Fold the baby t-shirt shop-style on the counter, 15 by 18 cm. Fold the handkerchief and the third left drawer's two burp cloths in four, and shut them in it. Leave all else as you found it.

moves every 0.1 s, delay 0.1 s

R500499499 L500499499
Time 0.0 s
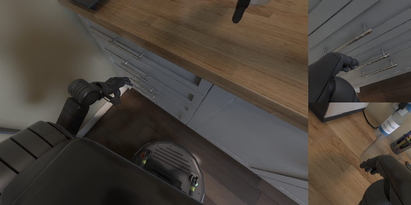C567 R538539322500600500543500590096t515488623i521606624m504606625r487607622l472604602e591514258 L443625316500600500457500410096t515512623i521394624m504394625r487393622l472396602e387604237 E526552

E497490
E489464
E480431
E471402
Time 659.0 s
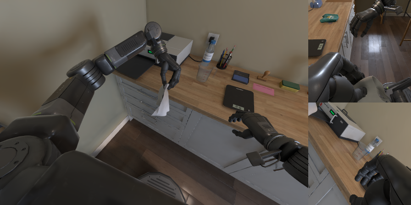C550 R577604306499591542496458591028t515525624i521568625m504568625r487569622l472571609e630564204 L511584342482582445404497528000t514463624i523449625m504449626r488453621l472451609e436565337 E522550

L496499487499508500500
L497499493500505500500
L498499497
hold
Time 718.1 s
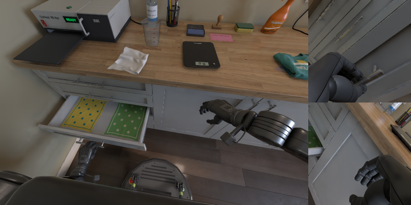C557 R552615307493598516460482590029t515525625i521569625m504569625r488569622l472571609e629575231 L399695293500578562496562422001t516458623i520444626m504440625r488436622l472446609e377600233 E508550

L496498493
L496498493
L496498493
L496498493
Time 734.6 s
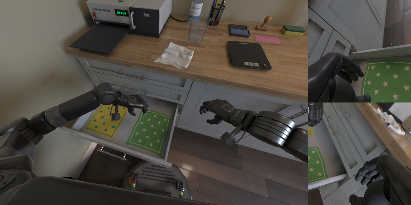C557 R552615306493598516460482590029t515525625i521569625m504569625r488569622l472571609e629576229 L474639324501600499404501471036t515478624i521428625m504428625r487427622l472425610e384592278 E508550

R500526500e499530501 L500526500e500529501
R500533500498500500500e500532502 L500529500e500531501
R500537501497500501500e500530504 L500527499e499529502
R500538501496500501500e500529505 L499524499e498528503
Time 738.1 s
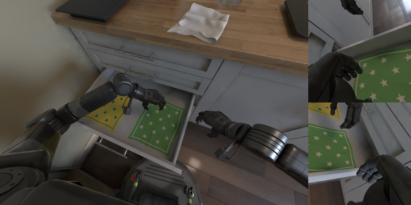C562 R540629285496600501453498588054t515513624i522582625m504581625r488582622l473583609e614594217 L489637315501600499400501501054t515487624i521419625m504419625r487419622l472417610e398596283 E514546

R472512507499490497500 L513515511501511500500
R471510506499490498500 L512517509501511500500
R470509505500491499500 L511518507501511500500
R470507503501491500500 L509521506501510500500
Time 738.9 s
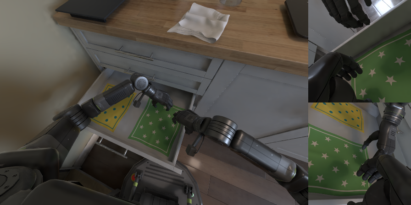C562 R517637289500600500432500574054t515513624i521582625m504581625r488582622l473584609e598607233 L498654322500600500404500529054t515487624i521419625m504419625r487419622l472417610e414602288 E514546

R469505496500492500500 L502524500501504500500
R469505496500491500500 L502518500501503500500
R470506496500491500500 L501513500500502500500
R470508495501491500500 L501506500500502500500
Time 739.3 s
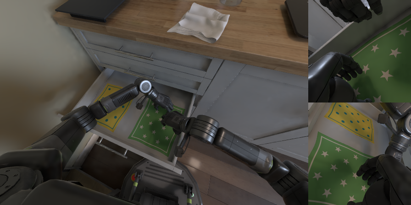C562 R505640288500600500424500565054t515513624i522582625m504581625r488582622l473584609e590610238 L499663322500600500406500535054t515487624i521419625m504419625r487419622l472417610e418604287 E514546

R471510495501491500500 L500502499
R473513494500491501500
R475516495500492501500
R478520495500494500500
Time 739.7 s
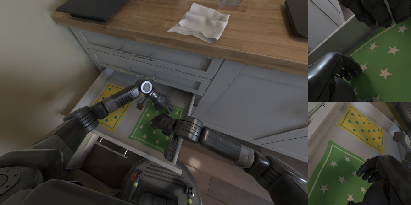C562 R493645286500600500416500555054t515513624i521582625m504581625r488582622l473584609e582613241 L499664322500600500407500536054t515487624i521419625m504419625r487419622l472417610e418604287 E514546

R480522495500495500500e487504502
R483525495500495500500
R485525496500495500500
R487525495500496501500
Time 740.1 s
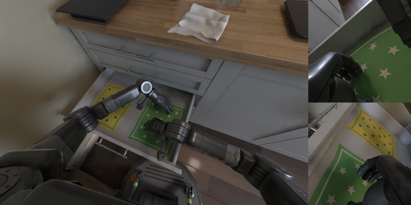C562 R485655284500600499412501548054t515513624i521582625m504581625r488582622l473584609e577615242 L499665323500600500407500536054t515487624i521419625m504419625r487419622l472417610e418604287 E514546

R490522496501497501500
R493517496501497500500
R495512497
R497506498500499500500
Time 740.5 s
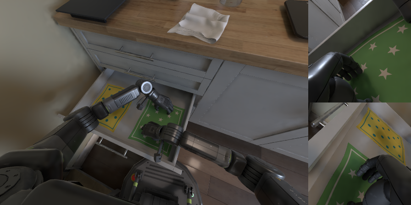C562 R481663283500600500410500544054t515513624i521582625m504581625r488582622l473584609e574617241 L499665322500600500407500536054t515487624i521419625m504419625r487419622l472417610e418604287 E514546

R499502499
hold
hold
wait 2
R501498499
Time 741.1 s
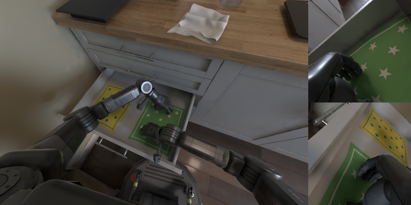C562 R481664283500600500410500544054t515513624i521582625m504581625r488582622l473584609e574617241 L499665323500600500407500536054t515487624i521419625m504419625r487419622l472417610e418604287 E514546

L501498499
hold
R500499499
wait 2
R500501499 L500501500
R500505500 L501504499
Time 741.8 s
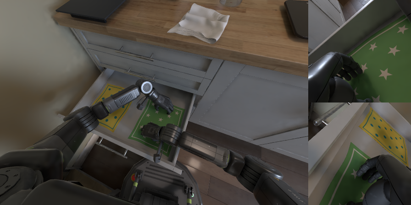C562 R481664283500600500410500544054t515513624i522582625m504581625r488582622l473584609e574617241 L499665322500600500407500536054t515487624i521419625m504419625r487419622l472417610e418604287 E514546

R499508500 L501507499
R499508500 L502508499
R499507499 L501506499
hold
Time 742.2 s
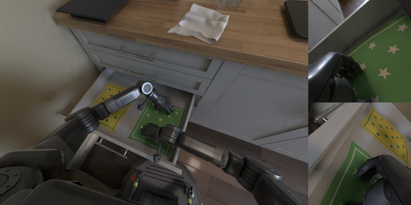C562 R481667284500600500410500544055t515511624i521581625m504581625r488582622l473584609e573617241 L500667323500600500407500536054t516488624i521419625m504419625r487419622l472417610e420605288 E514546

R501505499i499500500 L500504499t499499500
R501504499m501501501 Li500499501m501499501
R501503499t501502500i500501500 L499503499m501498501
R502502499t501503500m501502501 L499502499t499498500i500498501
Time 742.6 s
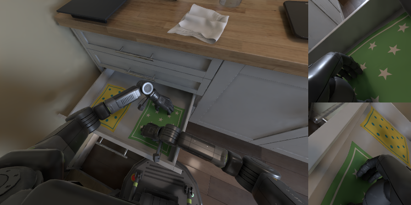C562 R480667284500600500410500544055t514511624i521580625m504580625r488582622l473584609e573617241 L500667323500600500407500536054t516489624i521420625m504420625r487419622l472417610e420605288 E514546

L499502499
Rt501503500 L499501499m500498501
Rm500502501 Li500497500
Lt499499500
hold
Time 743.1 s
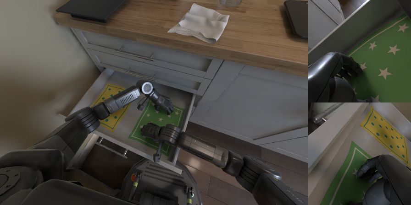C562 R481666283500600500410500544054t515513624i521581625m504581625r488582622l473584609e573617241 L500666323501600500407501536054t515487624i521418626m505419625r487419622l472417610e419605287 E514546

hold
Rt500506500i500495500m500496500r500495500l500494500 Lt500495500i500504500m499505500r500505500l500503500
Rt500505500m500495500
Rt500505500i500495500r500495500l500494500 L500502499t500495500i500505500m500505500r500505500l500503500
Rt500505500i500495500m500495500r500494500l500494500 Lt500496500i500505500m500505500r500506500l500503500
Rm500495500r500494500l500494500 Lt500496500i500506500m500505500r500506500l500503500
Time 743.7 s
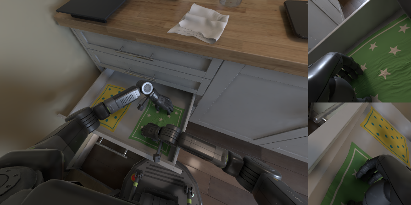C562 R481667283500600500410500544046t515515624i521576625m504577625r488576622l472577609e573617241 L500666323501600500407501536046t516483624i521422626m504423625r487424622l472420610e419605287 E514546

Rt500504500i500496500m500495500r500494500l500494500 L499502499t499496500i500506500m500505500r500506500l500503500
R500502499t500505500i500496500m500496500r500494500l500495500 Lt499496500i500506500m500505500r500506500l500503500
Ri500496500m500496500r500494500l500495500 Lt499496500i500506500m500505500r500506500l500503500
Rt500505500i500496500m500496500r500494500l500495500 Lt500495500i500506500m500505500r500506500l500504500
